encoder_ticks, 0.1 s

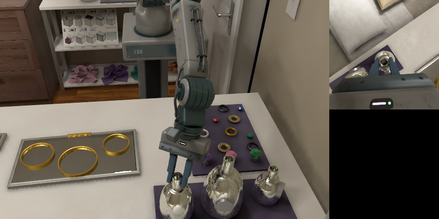R joints -10 64 -11 56 -7 41 40, 820 24 143, 37 -20 -91, -48 -88 0, 26. Torso joints 601. Base. Camera 1304 -46 769, -77 6 -63, 7 100 0
1929,2779,1927,2680,1968,2510,2509,26,601,0,0,2048

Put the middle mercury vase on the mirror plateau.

1934,2763,1931,2696,1970,2506,2502,16,601,0,0,2048
